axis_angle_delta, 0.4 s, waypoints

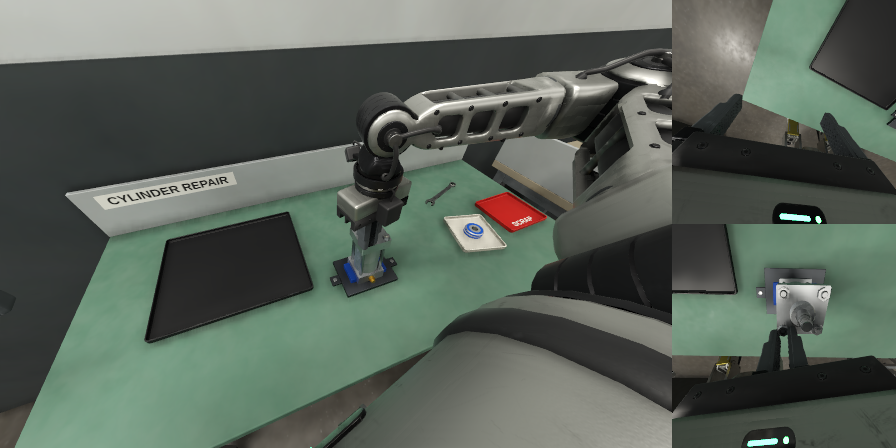R 307 -244 161, -1 0 -100, 3 -100 0, 12. L 394 257 253, 0 0 -100, 0 -100 0, 110. Base. Head -33 45. Camera 108 -44 477, 59 -39 -71, -54 -84 0

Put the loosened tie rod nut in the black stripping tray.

right position: 0.2 0.3 0.0; rotation: 0.00 0.00 -1.00 34.3; gripper: 2.7
left position: 0.1 0.0 0.0
base: 0.0 0.0 0.0
head: 0.1 0.0
